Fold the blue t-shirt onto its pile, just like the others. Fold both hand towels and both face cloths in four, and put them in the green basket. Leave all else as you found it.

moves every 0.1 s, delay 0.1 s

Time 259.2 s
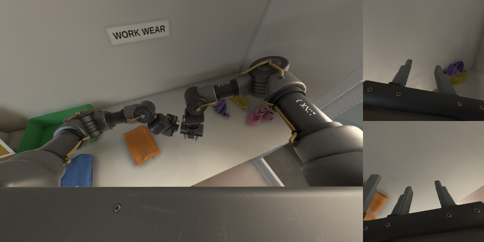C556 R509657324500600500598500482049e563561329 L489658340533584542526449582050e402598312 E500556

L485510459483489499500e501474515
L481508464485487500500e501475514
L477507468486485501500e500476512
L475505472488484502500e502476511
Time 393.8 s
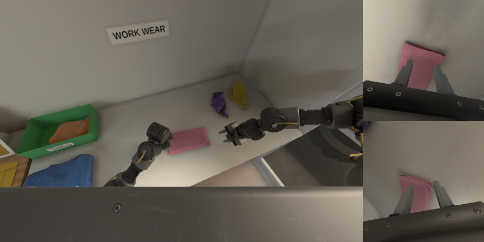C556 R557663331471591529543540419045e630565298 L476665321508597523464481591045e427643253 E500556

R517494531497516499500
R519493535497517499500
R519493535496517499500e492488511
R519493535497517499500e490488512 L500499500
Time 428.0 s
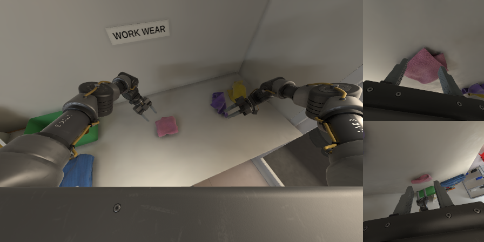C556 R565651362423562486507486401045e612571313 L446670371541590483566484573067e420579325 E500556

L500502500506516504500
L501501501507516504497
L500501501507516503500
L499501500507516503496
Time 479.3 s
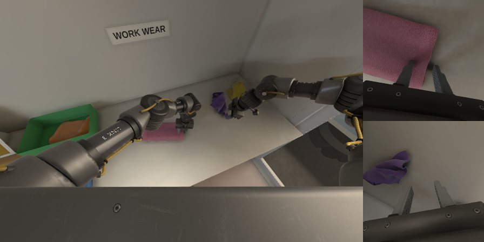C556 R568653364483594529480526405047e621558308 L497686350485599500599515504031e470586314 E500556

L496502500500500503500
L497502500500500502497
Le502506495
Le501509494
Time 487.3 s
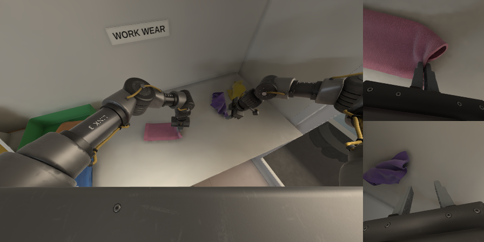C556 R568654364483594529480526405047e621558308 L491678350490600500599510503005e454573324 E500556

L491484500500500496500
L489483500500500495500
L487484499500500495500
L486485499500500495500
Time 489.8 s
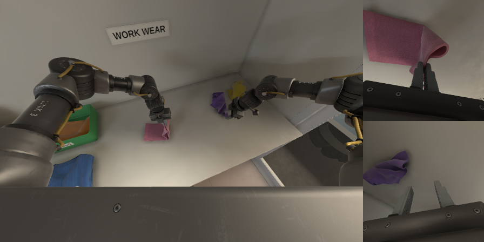C556 R568654364483594529480526405047e621558308 L471661349514599500599486503005e413561328 E500556

L489501499500500496500
L483501499500500494500
L479501499500500493500
L478502499500500492500
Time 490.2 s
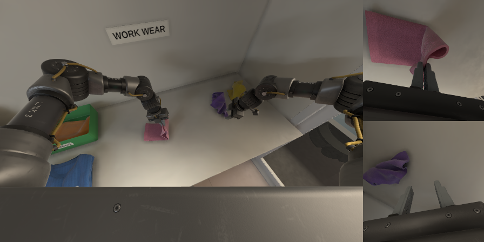C556 R568654364482594529480526405047e621558308 L466661349520598500598480503005e402561325 E500556

L479503499500500491500
L480503499501500491500
L481503499501500491500
L481505499500500492500
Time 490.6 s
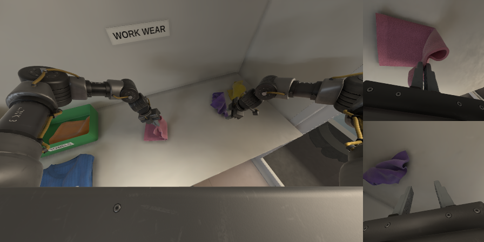C556 R568654364483594529480526405047e621558308 L457662349531595501595469503005e389564319 E500556

L481506499500500492500
L481508500500499491500e478507486
L482510500500499491500
L482511500501500491500
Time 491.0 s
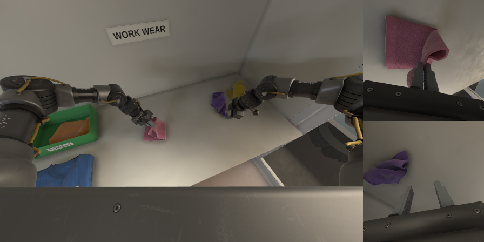C556 R568654364483594529480526405047e621558308 L449665349542591501591458504005e380567313 E500556

L483512499501500491500
L485512499500500492500
L487511499500500492500
L490510499501500492500
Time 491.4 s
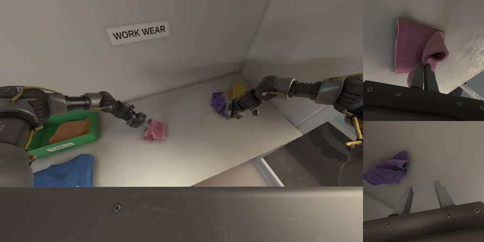C556 R568654364483594529480526405047e621558308 L443670349552585501585448503005e375572308 E500556

L491510499501500493500
L492510500500500495500
L492509500500500495500
L493509499500500495500
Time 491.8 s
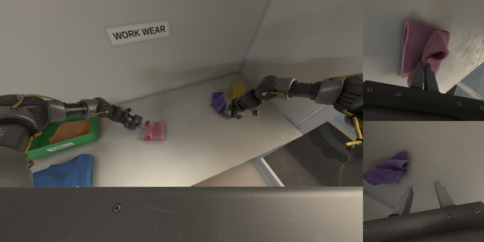C556 R568654364483594529480526405047e621558308 L439675349559580502580441503005e373577305 E500556

L494509499501500495500
L495508500500500495500
L496508500500499495500
L498506500500499496500
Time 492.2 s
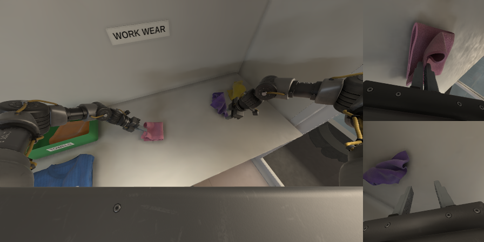C556 R568654364483594529480526405047e621558308 L436678349565576502576435503005e372581303 E500556

L499505499
hold
L500501499500500499500
hold
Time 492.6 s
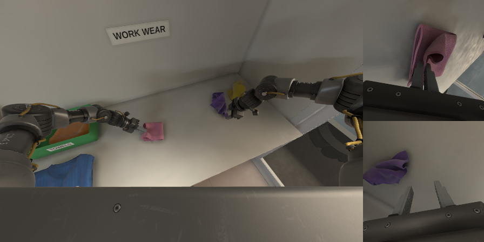C556 R568654364483594529480526405047e621558308 L436680348567575502574433503005e372582303 E500556

L500500500
hold
L500500500500500500510
L500499500500500500507
L499498500500501500516
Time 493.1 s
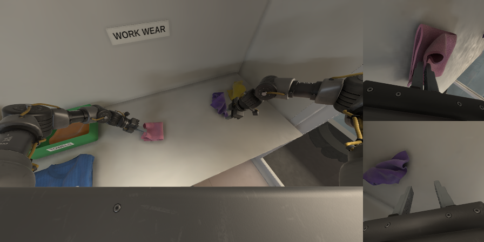C556 R568654364483594529480526405047e621558308 L436680348567574502574433503011e372582303 E500556

L497498500
L496499499500500500514
L492499499
L489499499500500500503
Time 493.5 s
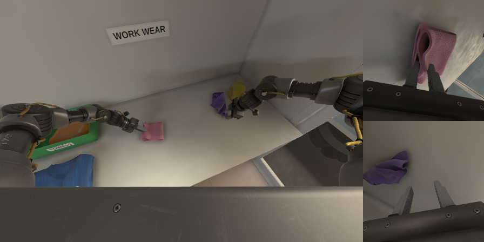C556 R568654364483594529480526405047e621558308 L434679348567574502574433503026e372582302 E500556

L486497500
L485496500500500500503
L485494500
L487491499500499501504
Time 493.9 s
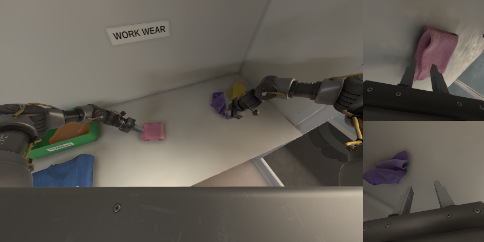C556 R568654364483594529480526405047e621558308 L428678348567574502574433503032e369580301 E500556

L490488499498494504500
L493487499495490508504
L494484500494487510500
L496482500494487511504
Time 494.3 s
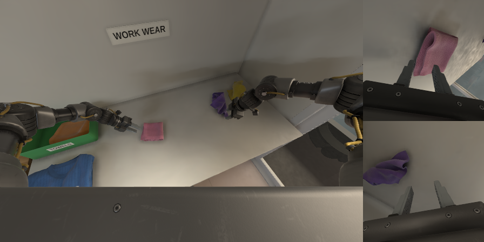C556 R568654364483594529480526405047e621558308 L425673348561579505578439513040e365574299 E500556

L497479500494487511500
L498480500495489510500
L499487500497493506500
hold
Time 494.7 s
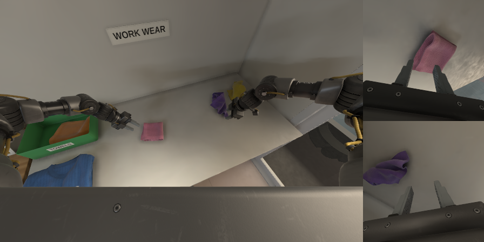C556 R568654364483594529480526405047e621558308 L423665348547588508582453531044e362568299 E500556

L500500500
hold
hold
hold
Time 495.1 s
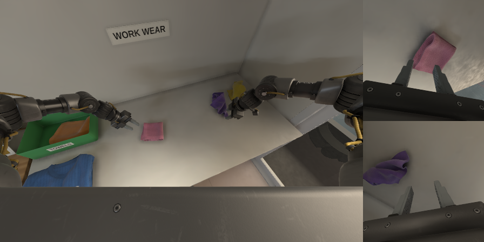C556 R568654364483594529480526405047e621558308 L423665348547588508582453532044e363568299 E500556

L501500500
L501500500
hold
hold
L506500501499501503500
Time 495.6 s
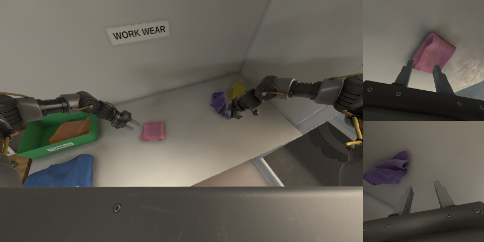C556 R568654364483594529480526405047e621558308 L423665348547588508582453532044e363568299 E500556

L514500502499503507500e515494517
L523500505500505511500e525492526
L527501505499506513500e533492530
L529501505499506514500
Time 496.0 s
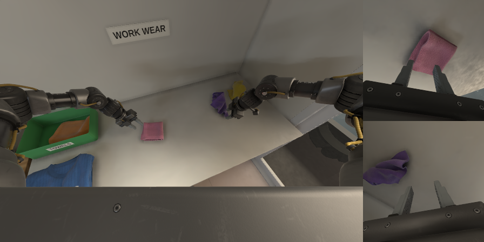C556 R568653364483594529480526405047e621557308 L432665349535594505590465527044e372565308 E500556

L528502505499507515500
L527503503499507515500
L526502503499507515500
L526503502499506515500
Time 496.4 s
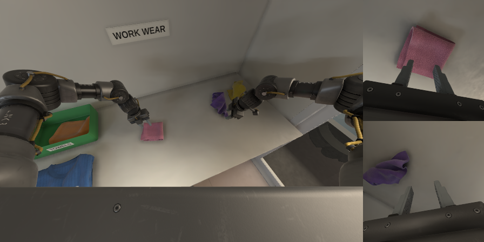C556 R568654364483594529480526405047e621558308 L443666351514599501597486518044e392563321 E500556

L526504502499506515500
L525508501499505515500
L524511500499504514500
L523517498499503514500
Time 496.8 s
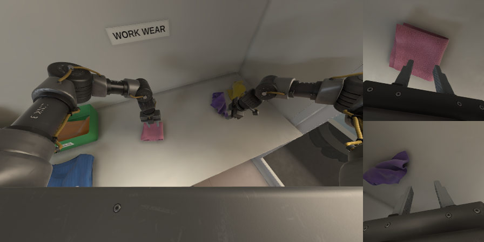C556 R568654364483594529480526405047e621558308 L453669352493600499599507511044e415564328 E500556

L521519498499503514500
L518517497499503512500
L513513498499503509500
L506507499
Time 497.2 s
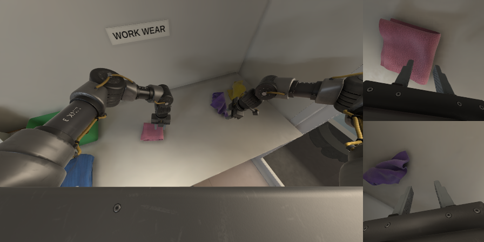C556 R568654364483594529480526405047e621558308 L461676351476597498597524507044e436571327 E500556

L502502499
hold
hold
hold
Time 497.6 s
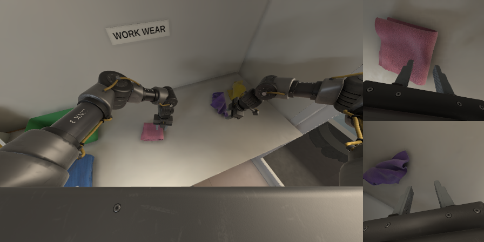C556 R568654364483594529480526405047e621558308 L462677351476597498597524506044e439572327 E500556

L500500500500500501500
L500501500
L499504500
L499506500
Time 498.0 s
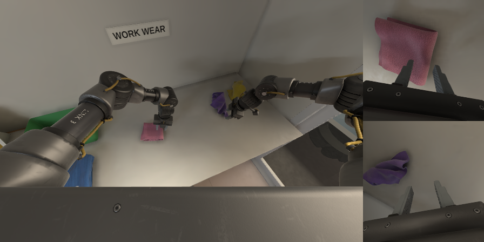C556 R568654364483594529480526405047e621558308 L461677351475597498597525506044e439572327 E500556

L500509500
L500510500
L501510500
L500510500
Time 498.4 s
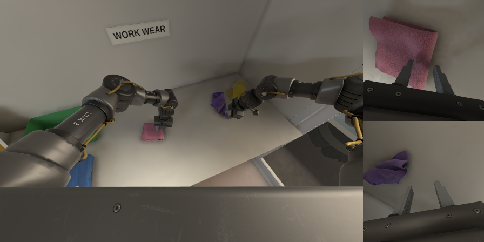C556 R568654364483594529480526405047e621558308 L461681351475597498597525506044e440575326 E500556

L500511499
L499510500
L500507500
L500504500
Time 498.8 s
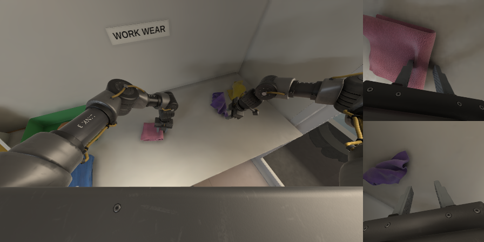C556 R568654364483594529480526405047e621558308 L461685351475597498597525506043e442578325 E500556

hold
hold
hold
L499503500500500501494
L497503500500500503489
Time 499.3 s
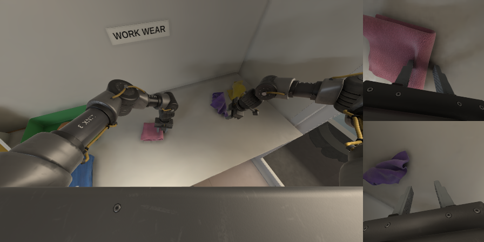C556 R568654364483594529480526405047e621558308 L462685351474597498596526507041e442578325 E500556

L496503499499500505500
L497502499499500506494
L496502499499500506500
L496502499500500505493
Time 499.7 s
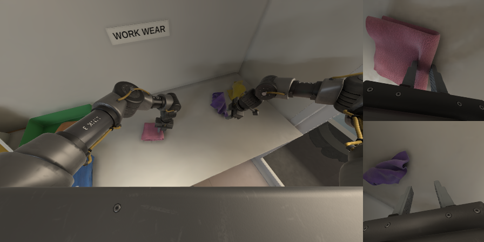C556 R568654364483594529480526405047e621558308 L460685351467594497594533506027e448580324 E500556

L495502499500500503500
L496501500500500501493
L495501500
L495501499500500500491
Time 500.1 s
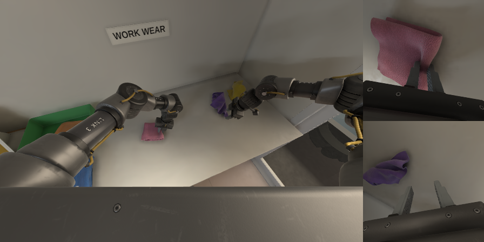C556 R568654364483594529480526405047e621558308 L459685351464593497593536506017e449580324 E500556

L496501499500500500492
L497503499499500500493
L498503500499500500493
L499503499500500500494
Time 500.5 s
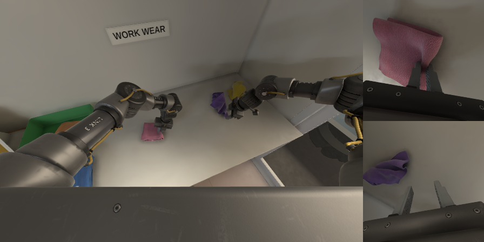C556 R568654364483594529480526405047e621558308 L458684351464593497593536506012e448580324 E500556

hold
hold
hold
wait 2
L497500499499500499500
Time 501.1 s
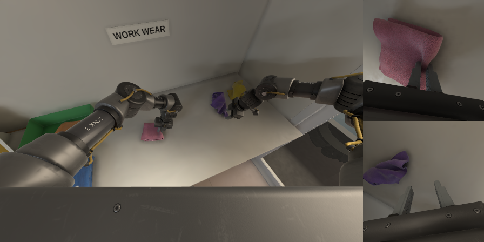C556 R568654364483594529480526405047e621558308 L458684351464593498593536507012e448580324 E500556

L496495499500500498500
L494489499500500496500
L491485499500500496500
L490482499500500496500e474479508
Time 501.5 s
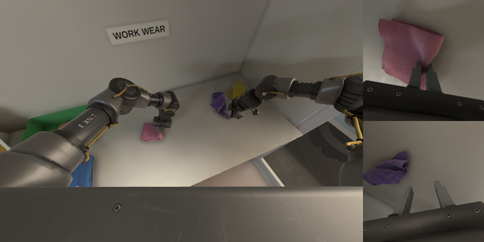C556 R568654364483594529480526405047e621558308 L456680350468595498594532506011e440575326 E500556

L490481499500500496500e475478507
L489481499500500496500
L488481499500500495500
L487482499500500495500
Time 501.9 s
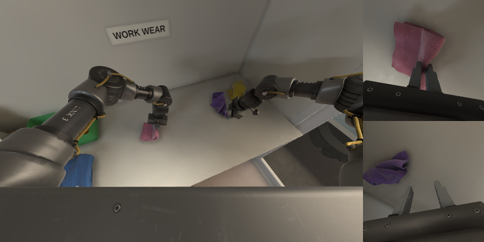C556 R568653364482594529480526405047e621557308 L451672350474596498596527506011e429566329 E500556

L486482500500500495500
L484483499500500495500
L484483499500500494500
L483483499500499494500
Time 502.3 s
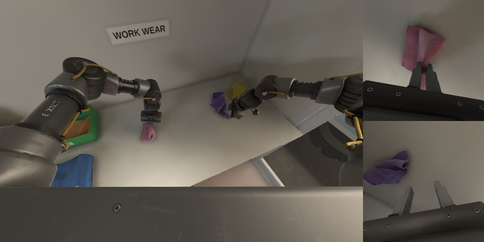C556 R568653364483594529480526405047e621557308 L445665350481598499598519506010e416560328 E500556

L481482500500499495500
L480481500500500495500
L480480499500500495500
L479477499500500496500
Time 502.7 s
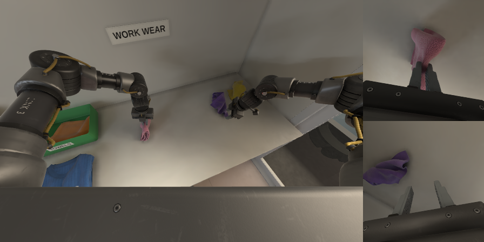C556 R568653364483594529480526405047e621557308 L437657350489599499599511507010e402553325 E500556

L479474499500499498500
L477472499500499499500
L477471499500498499500
L475469499
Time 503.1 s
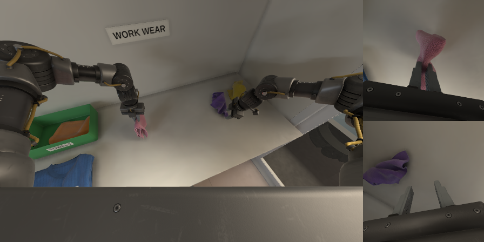C556 R568653364483594529480526405047e621558308 L428646349491600499599509509010e391545321 E500556

L474469499500499499500
L472472499500499499500e476477484
L471475499500498499500
L470478500
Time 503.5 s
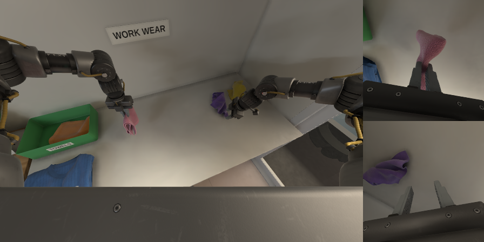C556 R568653364483594529480526405047e621557308 L416633349493600499599507510010e380536314 E500556

L467481501500499502500
L464482503500499503500
L462482505500499503500
L461483506501499503500
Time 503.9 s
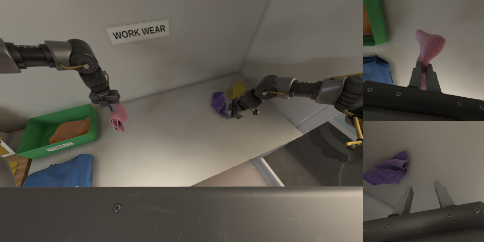C556 R568653364483594529480526405047e621557308 L402626350490600499599510512010e373532308 E500556

L461484505501499503500
L475490503
L491497501
hold
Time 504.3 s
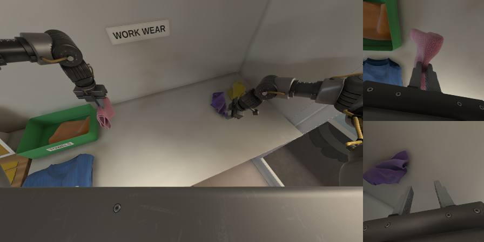C556 R569653364483594529480526405047e622557308 L391621352488599500598512513010e369530305 E500556

hold
hold
hold
hold
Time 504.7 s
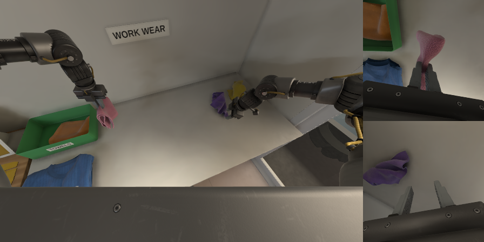C556 R568653364483594529480526405047e621557308 L391621352487599500598512513010e369530305 E500556

L499500500
hold
hold
hold
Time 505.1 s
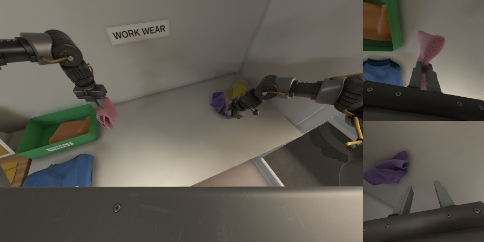C556 R568653364483594529480526405047e621557308 L391621352488599500598512513010e369530305 E500556

L483494502500499501500
L465489504501499502500
L456489504501499502500e489494488
L456492502501499503500e491493489
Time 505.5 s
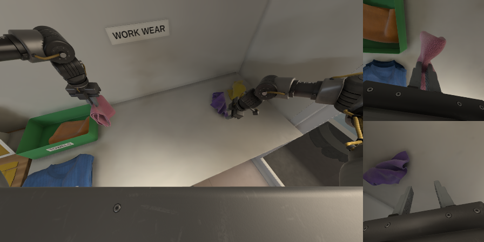C556 R568653364483594529480526405047e621557308 L379618353486599501598514514010e366529301 E500556

L457493501501499504500e491495489
L459495499501499504500e490499489
L458496497500499504500
L457497496500499504500
